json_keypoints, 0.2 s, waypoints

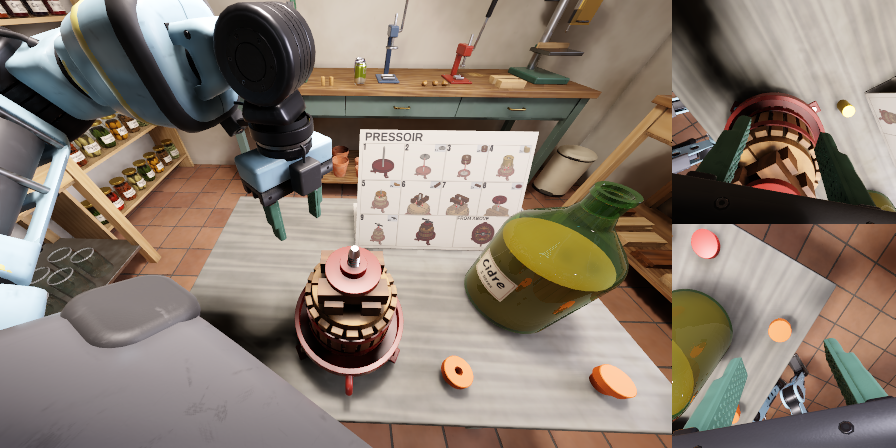R 552 -358 238, 0 0 -100, -35 -94 0, 71. L 402 220 240, 1 0 -100, 97 -25 1, 59. Base. Head 30 45. Camera 213 42 483, 61 35 -71, 50 -86 0
{"right": {"points": [551.8, -358.4, 358.0, 567.8, -315.5, 238.1, 536.1, -400.6, 237.8]}, "left": {"points": [401.0, 220.4, 359.9, 439.9, 210.4, 240.1, 363.3, 230.4, 239.7]}, "base": [0.0, 0.0, 0.000], "head": [0.526, 0.786]}

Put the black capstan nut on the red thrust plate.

{"right": {"points": [553.1, -359.8, 356.7, 568.9, -316.8, 236.9, 537.2, -401.9, 236.5]}, "left": {"points": [402.3, 218.9, 359.7, 441.0, 209.0, 239.8, 364.5, 229.1, 239.6]}, "base": [14.9, -16.7, 0.040]}
